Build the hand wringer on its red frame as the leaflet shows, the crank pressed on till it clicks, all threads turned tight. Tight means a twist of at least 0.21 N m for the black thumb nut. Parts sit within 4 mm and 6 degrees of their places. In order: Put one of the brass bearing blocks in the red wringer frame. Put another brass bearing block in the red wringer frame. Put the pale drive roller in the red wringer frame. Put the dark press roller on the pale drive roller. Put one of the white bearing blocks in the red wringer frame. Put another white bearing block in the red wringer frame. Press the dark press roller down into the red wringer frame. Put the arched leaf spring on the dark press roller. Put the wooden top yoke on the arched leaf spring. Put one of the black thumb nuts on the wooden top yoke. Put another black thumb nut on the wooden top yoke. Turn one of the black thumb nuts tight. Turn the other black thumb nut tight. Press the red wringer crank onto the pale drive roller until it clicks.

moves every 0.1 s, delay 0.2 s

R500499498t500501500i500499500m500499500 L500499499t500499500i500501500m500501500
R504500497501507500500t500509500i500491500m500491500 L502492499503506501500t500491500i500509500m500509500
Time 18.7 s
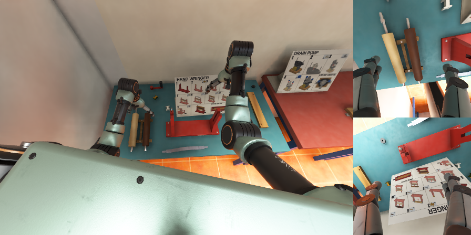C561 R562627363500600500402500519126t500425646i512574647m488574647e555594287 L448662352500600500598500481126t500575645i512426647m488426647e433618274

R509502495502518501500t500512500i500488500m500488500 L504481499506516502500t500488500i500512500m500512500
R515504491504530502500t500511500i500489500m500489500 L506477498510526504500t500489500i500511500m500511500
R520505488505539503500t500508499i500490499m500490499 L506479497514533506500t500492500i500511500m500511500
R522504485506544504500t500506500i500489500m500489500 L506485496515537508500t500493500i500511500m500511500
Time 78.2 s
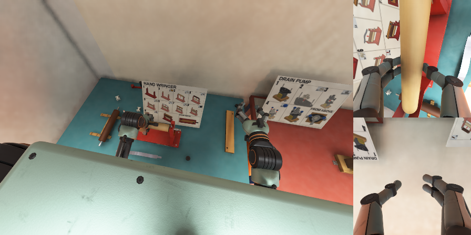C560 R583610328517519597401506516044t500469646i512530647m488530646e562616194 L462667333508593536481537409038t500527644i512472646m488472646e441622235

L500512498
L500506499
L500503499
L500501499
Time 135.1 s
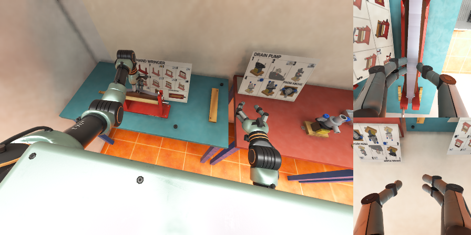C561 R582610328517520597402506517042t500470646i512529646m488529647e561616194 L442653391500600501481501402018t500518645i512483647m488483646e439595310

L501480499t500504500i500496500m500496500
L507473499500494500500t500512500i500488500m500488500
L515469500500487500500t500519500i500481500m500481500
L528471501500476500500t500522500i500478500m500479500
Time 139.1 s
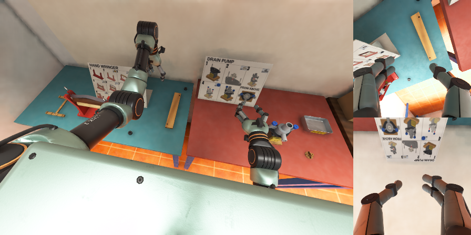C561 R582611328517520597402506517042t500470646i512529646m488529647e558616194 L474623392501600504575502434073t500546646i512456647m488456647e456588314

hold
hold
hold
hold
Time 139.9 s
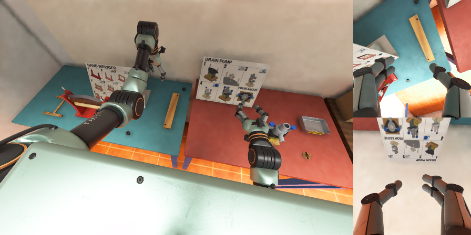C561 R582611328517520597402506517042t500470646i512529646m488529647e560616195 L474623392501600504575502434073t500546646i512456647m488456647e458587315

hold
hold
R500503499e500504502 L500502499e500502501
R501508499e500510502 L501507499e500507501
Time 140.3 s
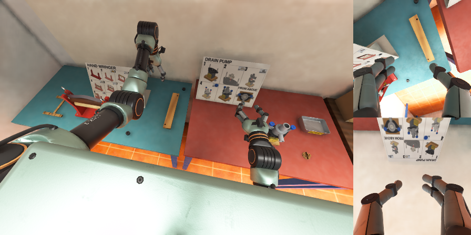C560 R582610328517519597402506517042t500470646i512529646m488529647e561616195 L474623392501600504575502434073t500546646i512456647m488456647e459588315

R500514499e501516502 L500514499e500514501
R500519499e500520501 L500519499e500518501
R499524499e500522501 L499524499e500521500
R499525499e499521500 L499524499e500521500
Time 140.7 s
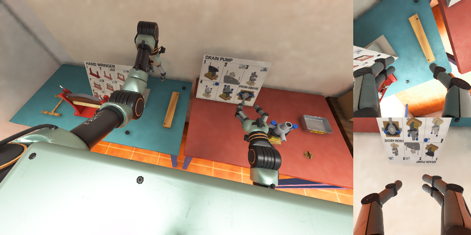C560 R582611328517520597402506517042t500470646i512529646m488529647e560615195 L474623392501600504575502434073t500546646i512456647m488456647e459586315

R500523499e500521501 L499522499e500521500
R500520499e501521501 L500519499e500520501
R500519499e500521502 L500519498e500519501
R500520499e500521501 L500520498e500520500
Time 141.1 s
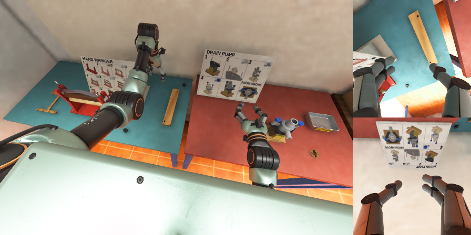C560 R582612328517519597402506517042t500470646i512529646m488529647e560616194 L474625392501600504575502434073t500546646i512456647m488456647e459588314

R500518499e500521501 L500518499e500519501
R499518499e500521501 L500518499e500519501
R499519499e500521501 L500519499e500519501
R500520499e500520501 L500520499e500519501
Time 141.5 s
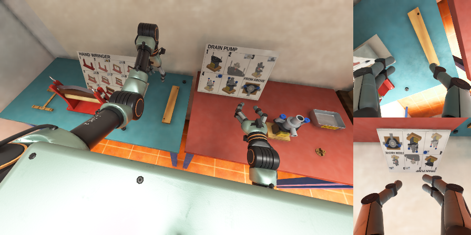C560 R582612328517519597402506517042t500470646i512529646m488529647e560615194 L474625392501600504575502434073t500546646i512456647m488456647e459587314

R500519498e501520501 L500518499e500519501
R500519498e501521501 L499519498e500520501
R500519499e500521502 L499519499e500520501
R500518499e500521502 L499519499e500519501
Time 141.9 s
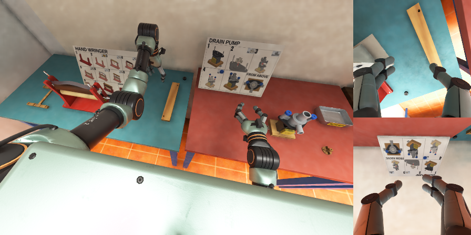C561 R582612328517519597402506517042t500470646i512529646m488529647e560615194 L474625392501600504575502434073t500546646i512456647m488456647e459587314

R500515499e501521502 L500515499e500518502
R500511499e501519503 L500510499e501515502
hold
hold
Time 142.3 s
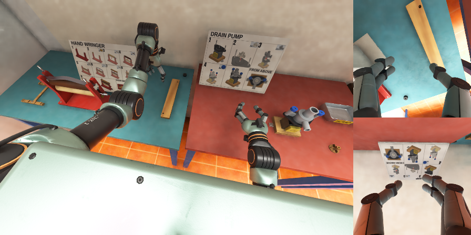C561 R583611328517520596402506517042t500470646i512529646m488529647e561615194 L474624392501600504575502434073t500546646i512456647m488456647e459587315

hold
hold
hold
L507512497499495499500
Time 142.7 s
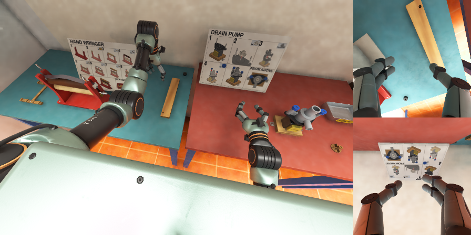C560 R583610328518519597402506517042t500470646i512529646m488529647e561616195 L474623392501600504575502434073t500546646i512456647m488456647e459587315

L516524495498489499500
L521533493497485499500
L523537492498481500500
L525540491499478500500
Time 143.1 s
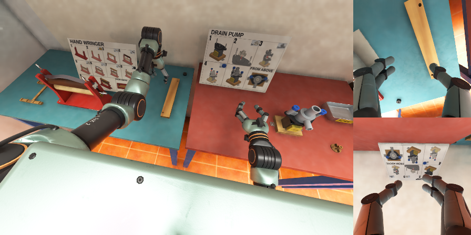C560 R583610328517520597402506517042t500470646i512529646m488529647e561616195 L479630391502600502581500442073t500546646i512455647m488456647e461588314

L526537491500478500500
L522532492500481501500
L517525494500486501500
L508512497501493501500
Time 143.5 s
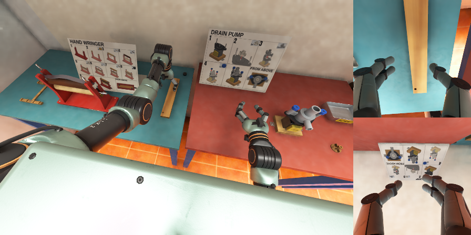C560 R583610328517520597402506517042t500470646i512529646m488529647e561616195 L490647387501600500595499470073t500546646i512455647m488456647e466590311

L502503498
hold
L499499499500500499500
L499499499
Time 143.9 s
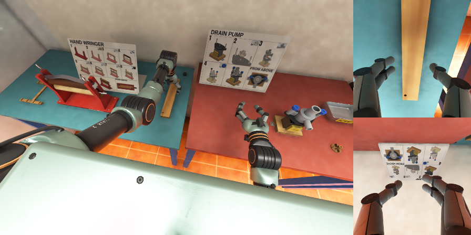C560 R582610328517520597402506517042t500470646i512529646m488529647e561616195 L493652386499600500598501479073t500546646i512455647m488456647e469589310

hold
hold
hold
R499499499 L500507498
L500515498
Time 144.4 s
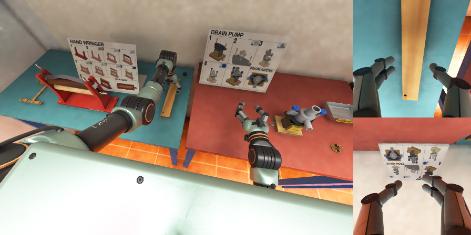C560 R583610328517520597402506517042t500470646i512529646m488529647e561616195 L493652386500600500598500479073t500546646i512455647m488456647e469589310

L500517499
L499515500
L499513499
L500509498
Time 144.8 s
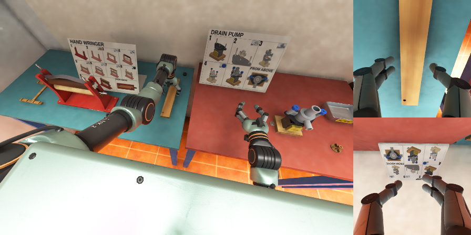C560 R582610328517520597402506517042t500470646i512529646m488529647e561616195 L493657386500600500598500479073t500546646i512455647m488456647e469589311

L500504498
hold
L499499499
hold
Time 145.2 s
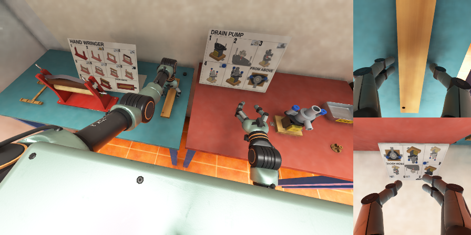C560 R582610328517520597402506517042t500470646i512529646m488529647e560616195 L493662386500600500598500479073t500546646i512455647m488456647e468588312

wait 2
L500500499t500495500i500505500m500505500
L500501499
Li500505500
Lt500495500i500505500m500505500
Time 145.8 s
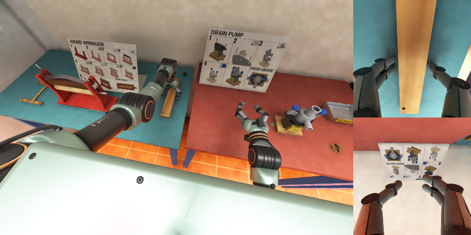C560 R582610328517520597402506517042t500470646i512529646m488529647e560616195 L493662386500600500598500479067t500542646i512458647m488459647e468587312

L499499499t500495500i500505500m500505500
Lt500495500i500505500m500505500
Lt500495500i500505500m500505500
Lt500495500i500505500m500505500
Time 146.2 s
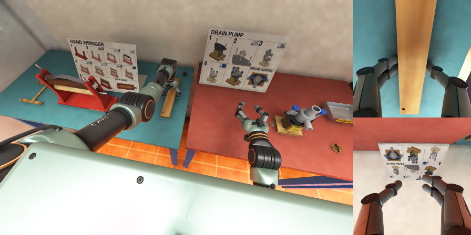C560 R582610328517520597402506517042t500470646i512529646m488529647e560616195 L493662386500600500598500479058t500538646i512463647m488463647e468587312

Lt500500499i500501500m500505500
Lt500485497i500511498m500511498
Lt500470490i500522494m500522494
Lt500459483i500531490m500530490
Lm500530490
L499497499t500460483i500532490m500532490
L499490499
L499481499
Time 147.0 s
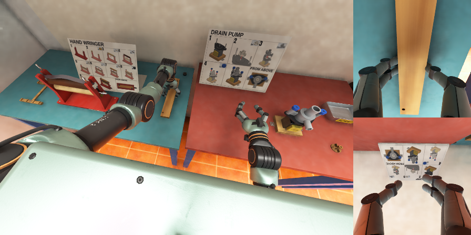C561 R582610328517520597402506517042t500470646i512529646m488529647e560616195 L493663386500600500598500479049t500533645i512467646m488467647e468587312

L496472499500501501500
L490466500501501502500
L475463502502503504500
L460460505504506506500
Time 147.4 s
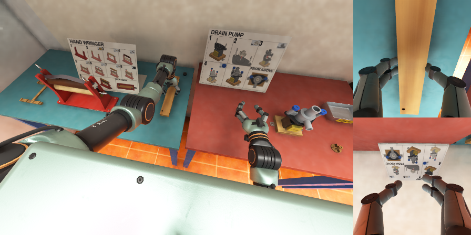C561 R582610328517520597402506517042t500470646i512529646m488529647e560616194 L492656386500600500598500479049t500533645i512467646m488467647e468589311

L453458507506508506500
L453456507508510506500
L455456507508512505500
L457455507509513505500
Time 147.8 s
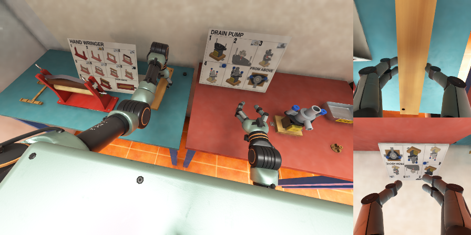C561 R582610328517520597402506517042t500470646i512529646m488529647e561616194 L475637389492599508595510470049t500533645i512467646m488467647e461595308

L458455507509516506500
L457454507509518507500
L458454506508521509500
L457454506507523511500
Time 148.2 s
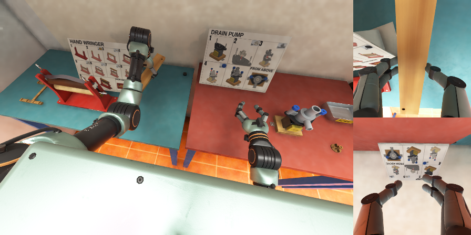C561 R582610328517520597402506517042t500470646i512529646m488529647e561616195 L458620393488597522587521455049t500533645i512467646m488467647e453597308

L456457506505524512500
L453460506502526513500
L449465506499526514500
L446470506495525514500
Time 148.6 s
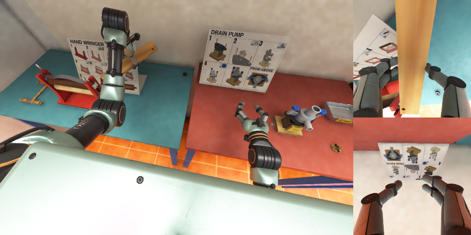C561 R582610328517520597402506517042t500470646i512529646m488529647e561616195 L439601396484592537562538432049t500533645i512467646m488467647e439594311

L442478504491523513500
L440484501489520510500
L438490496487518507500
L440496492486515504500
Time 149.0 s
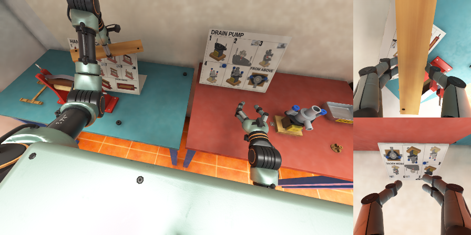C561 R582610328517520597402506517042t500470646i512529646m488529647e561616195 L416589399480591537525541412049t500533645i512467646m488467647e423584315

L440500486485513501500
L441503481485511498500
L443505475486510496500
L446506472487510494500
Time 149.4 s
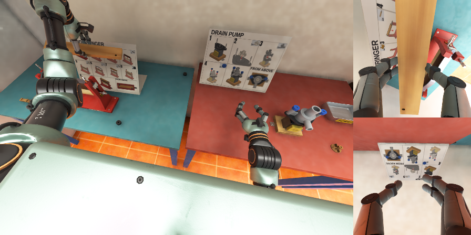C561 R583610328517520597402506517042t500470646i512529646m488529647e561616195 L390588396482596522500522402049t500533645i512467646m488467647e410572316

L454506471490509493500
L461505471493507493500
L470503476496506494500
L480501482497504496500
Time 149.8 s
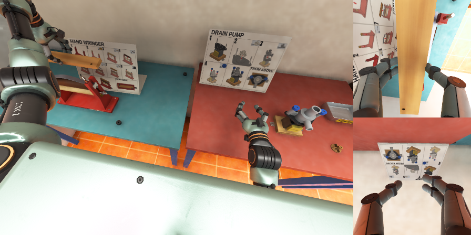C561 R583610328517520597402506517042t500470646i512529646m488529647e561616195 L364592384495600503486503401049t500533645i512467646m488467647e399558313

L492500490499502498500
L499498496
L501497499500500501500
hold
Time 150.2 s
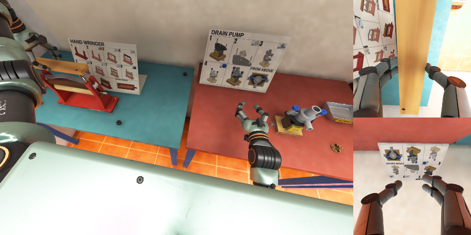C560 R583610328517520597402506517042t500470646i512529646m488529647e562616195 L357594378501600500481500402049t500533645i512467646m488467647e396555312

hold
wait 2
L502498498
L503497498
L503496498
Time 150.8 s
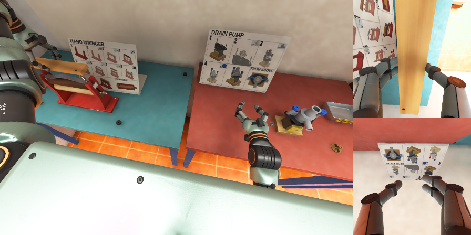C561 R583610328517520597402506517042t500470646i512529646m488529647e561616195 L356593378500600500481500402049t500533645i512467646m488467647e396555312

hold
hold
L502506497
L502513496501500499500
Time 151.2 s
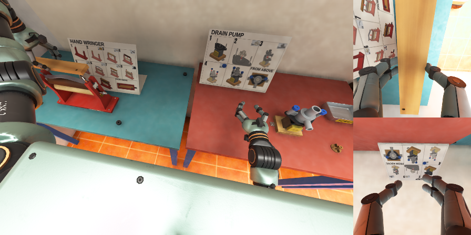C561 R583610328517520597402506517042t500470646i512529646m488529647e561616195 L357593378500600500481500402049t500533645i512467646m488467647e396556312

L501513497
L500509498
L501506498
L502504498
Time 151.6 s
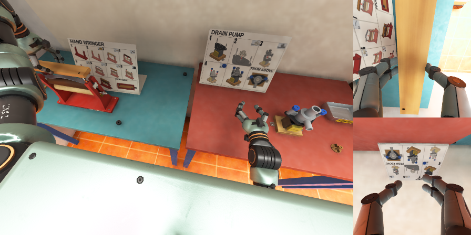C561 R583610328517520597402506517042t500470646i512529646m488529647e561616195 L357599377501600501481501402049t500533645i512467646m488467647e395560310

hold
hold
hold
L501505498
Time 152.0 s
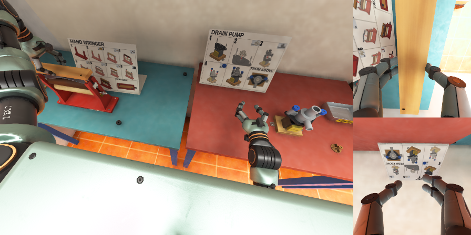C561 R583610328517520597402506517042t500470646i512529646m488529647e561616195 L357601377501600501481501402049t500533645i512467646m488467647e395560309

L501511498
L501512498500501501500
L501509498
L501506498
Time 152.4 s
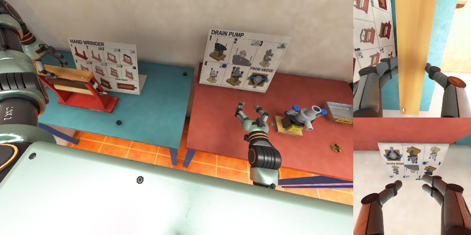C561 R583610328517520597402506517042t500470646i512529646m488529647e561616195 L357604377501600501480501402049t500533645i512467646m488467647e395562309

L501503498t500461484m500532488
hold
hold
Lt500470490i500525493m500525493
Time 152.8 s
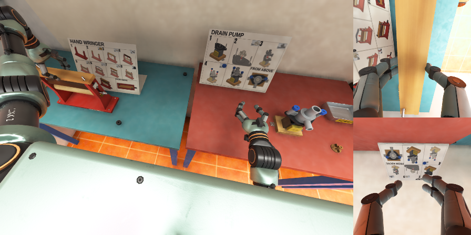C561 R583610328517520597402506517042t500470646i512529646m488529647e561616195 L357608377500600501480501402049t500533645i512467646m488467647e395564308

Lt500489498i500509499m500509499
Lt500501500i500499500m500499500
L501496498t500502500i500498500m500498500
L501487498t500503500i500497500m500497500
L502477499501499500500t500504500i500497500m500497500
L508469503502494502500t500507500i500493500m500493500
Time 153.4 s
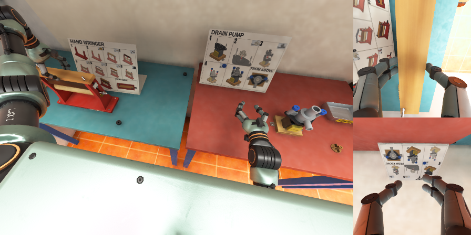C560 R583610328517520597402506517042t500470646i512529646m488529647e561616195 L357607377500600500480500402054t500536645i512464647m488464647e395564308

L517468507505487503500i500495500m500494500
L531474514509481502500m500496500
L544482518513477501500
L553490516514476497500
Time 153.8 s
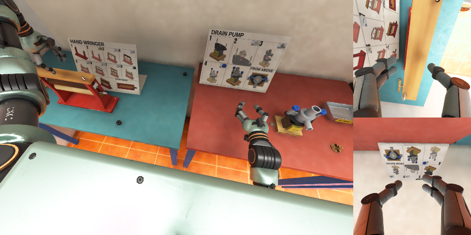C560 R583610328517520597402506517042t500470646i512529646m488529647e561616195 L364593382496600508498508400067t500542645i512459647m488458647e395564308

L560494510514475492500
L562498501512474488500
L562503492510474486500
L560509483506474484500
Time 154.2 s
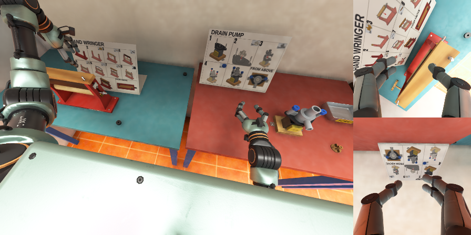C561 R583610328517520596402506517042t500470646i512529646m488529647e561616195 L385591387497597525530525408067t500543645i512459647m488458647e396573305

L558513476502473483500
L552517470498473483500
L547521464495472483500
L540525458491469484500
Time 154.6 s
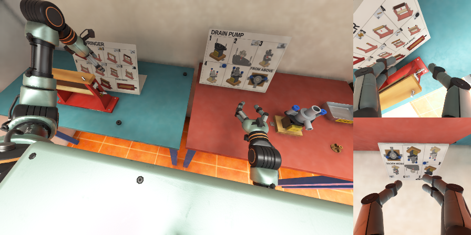C560 R583610328517520597402506517042t500470646i512529646m488529647e561616195 L411595379506594532568520430067t500543645i512459647m488458647e394582296

L532528455489466485500
L523532453486463488500
L514537453484461491500
L503543456484459495500
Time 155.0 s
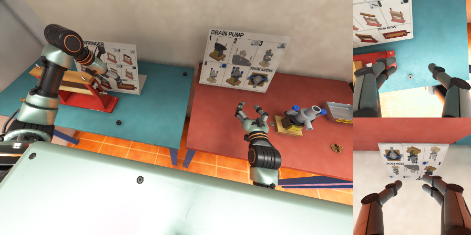C560 R583610328517520597402506517042t500470646i512529646m488529647e561616195 L427607361513596525595495469067t500543645i512459647m488458647e389588285

L493545463485460498500
L483550469487463502500
L477551478490471504500
L479548484493480504500
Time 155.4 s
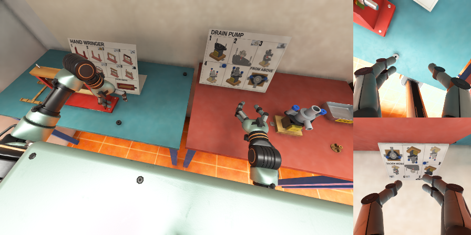C560 R583610328517520597402506517042t500470646i512529646m488529647e561616195 L425630342507599508593491536067t500543645i512459647m488458647e384591270

L482543489495488504500
L487535492497494503500
L493525495499498502500
L497513497
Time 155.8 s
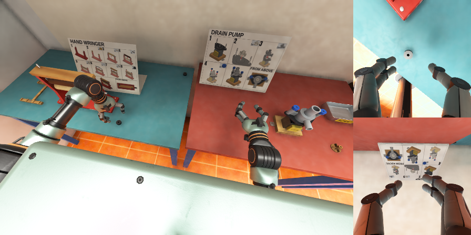C560 R583610328517520597402506517042t500470646i512529646m488529647e561616195 L418647337501600500583499555067t500543645i512459647m488458647e386595265

hold
hold
hold
hold
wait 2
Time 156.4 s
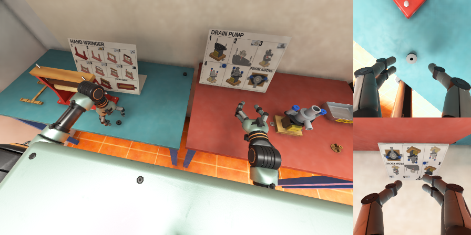C560 R583610328517520597402506517042t500470646i512529646m488529647e561616195 L416652337500600500583500556067t500543645i512459647m488458647e388598262

hold
L500499500
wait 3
L500507499t500491501i500508500m500508500
L499515499t500495500i500503500m500503500
L499517499t500483497i500513498m500513498
